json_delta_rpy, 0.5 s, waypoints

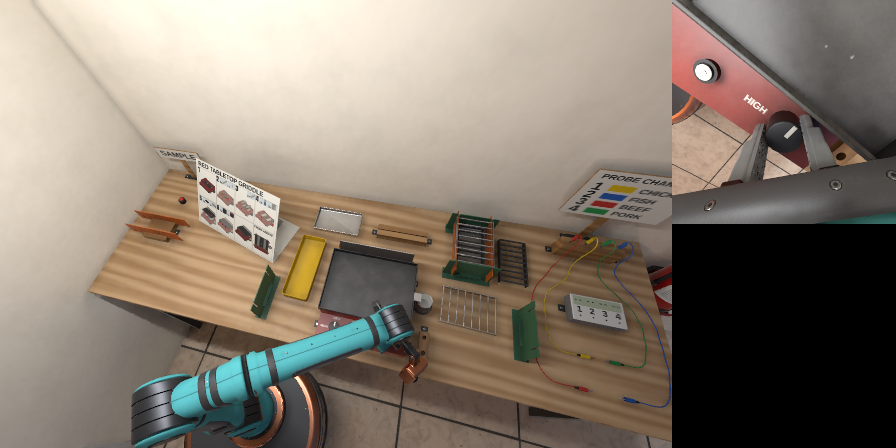R 439 -446 927, 0 -1 -100, 86 -51 0, 35. Base. Camera 240 -417 1957, 46 24 -86, 35 -94 -7

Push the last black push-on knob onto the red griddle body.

{"arm": {"position": {"x": -0.6, "y": 0.6, "z": 0.8}, "rotation": {"roll": 0.2, "pitch": 0.2, "yaw": 0.0}, "grip": 0.45}, "base": {"forward": -0.1, "left": 0.3, "turn_left": 0.0}}
